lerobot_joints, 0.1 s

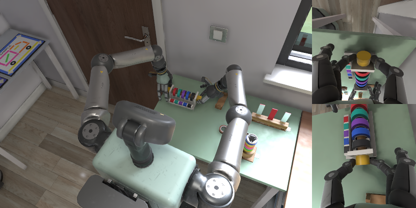R joints 81 0 -90 29 -72 32 118, 652 46 48, -14 58 -80, 99 8 -12, 32, tips 0 -29 145, 23 80 145, 0 21 144, -23 84 143. L joints 98 36 -116 75 -62 19 -43, 632 243 49, 2 -20 -98, 100 8 1, 34, tips 0 26 144, 23 -78 145, 0 -26 146, -23 -78 145. Torso joints 657. Base. Camera -163 -256 1250, 45 35 -82, 49 -87 -10
{"right_j1.pos": 80.9, "right_j2.pos": 0.4, "right_j3.pos": -90.5, "right_j4.pos": 28.7, "right_j5.pos": -71.6, "right_j6.pos": 31.6, "right_j7.pos": 118.0, "right_grip.pos": 25, "right_thumb_x.pos": 0.0, "right_thumb_y.pos": -28.8, "right_thumb_z.pos": 145.3, "right_index_x.pos": 23.0, "right_index_y.pos": 79.7, "right_index_z.pos": 144.6, "right_middle_x.pos": 0.0, "right_middle_y.pos": 20.6, "right_middle_z.pos": 144.3, "right_ring_x.pos": -23.0, "right_ring_y.pos": 84.2, "right_ring_z.pos": 142.5, "left_j1.pos": 98.1, "left_j2.pos": 35.7, "left_j3.pos": -116.2, "left_j4.pos": 75.1, "left_j5.pos": -61.8, "left_j6.pos": 19.4, "left_j7.pos": -43.3, "left_grip.pos": 27, "left_thumb_x.pos": 0.0, "left_thumb_y.pos": 25.8, "left_thumb_z.pos": 143.9, "left_index_x.pos": 23.0, "left_index_y.pos": -77.7, "left_index_z.pos": 145.0, "left_middle_x.pos": 0.0, "left_middle_y.pos": -25.6, "left_middle_z.pos": 146.2, "left_ring_x.pos": -23.0, "left_ring_y.pos": -77.8, "left_ring_z.pos": 144.8, "t1.pos": 656.8, "forward.pos": 0.0, "left.pos": 0.0, "turn_left.pos": 0.0}

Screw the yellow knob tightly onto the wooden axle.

{"right_j1.pos": 81.2, "right_j2.pos": -0.5, "right_j3.pos": -91.9, "right_j4.pos": 27.1, "right_j5.pos": -71.7, "right_j6.pos": 33.3, "right_j7.pos": 117.8, "right_grip.pos": 27, "right_thumb_x.pos": 0.0, "right_thumb_y.pos": -30.6, "right_thumb_z.pos": 145.6, "right_index_x.pos": 23.0, "right_index_y.pos": 79.6, "right_index_z.pos": 144.7, "right_middle_x.pos": 0.0, "right_middle_y.pos": 21.4, "right_middle_z.pos": 144.3, "right_ring_x.pos": -23.0, "right_ring_y.pos": 83.5, "right_ring_z.pos": 142.8, "left_j1.pos": 98.1, "left_j2.pos": 35.7, "left_j3.pos": -116.2, "left_j4.pos": 75.2, "left_j5.pos": -61.8, "left_j6.pos": 19.4, "left_j7.pos": -43.3, "left_grip.pos": 28, "left_thumb_x.pos": 0.0, "left_thumb_y.pos": 25.9, "left_thumb_z.pos": 143.6, "left_index_x.pos": 23.0, "left_index_y.pos": -77.3, "left_index_z.pos": 145.2, "left_middle_x.pos": 0.0, "left_middle_y.pos": -26.4, "left_middle_z.pos": 146.2, "left_ring_x.pos": -23.0, "left_ring_y.pos": -77.5, "left_ring_z.pos": 145.0, "t1.pos": 656.7, "forward.pos": -0.1, "left.pos": 0.0, "turn_left.pos": 0.0}
